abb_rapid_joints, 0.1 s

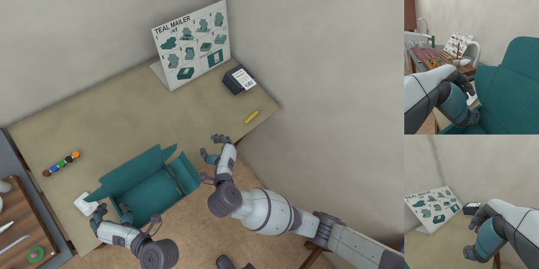R joints 19 20 -34 116 -43 -96 119, 630 -207 155, 72 -8 -69, 11 -97 22, 44, tips 21 26 153, 30 90 155, 6 90 155. L joints 20 32 -36 116 -24 -78 121, 656 198 117, 67 -23 -71, -44 -89 -13, 38, tips 21 -29 153, 30 -87 154, 6 -87 155. Torso joints 553. Base. Camera 486 118 950, 22 -37 -90, -62 -76 16
T_ROB_R: MoveAbsJ [19.5,19.7,-33.9,116.4,-42.8,-96.2,118.8], vmax, fine, tool0;
T_ROB_R: g_MoveTo 44.0;
T_ROB_R: Set_thumb [21.0,25.6,153.2];
T_ROB_R: Set_index [29.9,89.7,154.7];
T_ROB_R: Set_middle [6.0,90.3,154.7];
T_ROB_L: MoveAbsJ [20.5,32.0,-36.4,116.0,-23.9,-77.6,120.7], vmax, fine, tool0;
T_ROB_L: g_MoveTo 37.8;
T_ROB_L: Set_thumb [21.0,-28.7,153.3];
T_ROB_L: Set_index [30.3,-86.8,154.1];
T_ROB_L: Set_middle [6.0,-86.9,154.7];
Set_torso [552.9];
Set_base [0.0,0.0,0.0];

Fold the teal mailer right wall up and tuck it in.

T_ROB_R: MoveAbsJ [19.5,19.8,-33.8,116.4,-42.7,-96.2,118.7], vmax, fine, tool0;
T_ROB_R: g_MoveTo 43.8;
T_ROB_R: Set_thumb [20.5,25.3,153.1];
T_ROB_R: Set_index [30.0,89.8,154.7];
T_ROB_R: Set_middle [6.0,89.8,154.9];
T_ROB_L: MoveAbsJ [21.3,26.4,-37.2,110.1,-30.1,-82.5,124.4], vmax, fine, tool0;
T_ROB_L: g_MoveTo 38.0;
T_ROB_L: Set_thumb [20.7,-28.9,153.2];
T_ROB_L: Set_index [30.3,-86.7,154.1];
Set_base [0.0,-0.1,0.0];
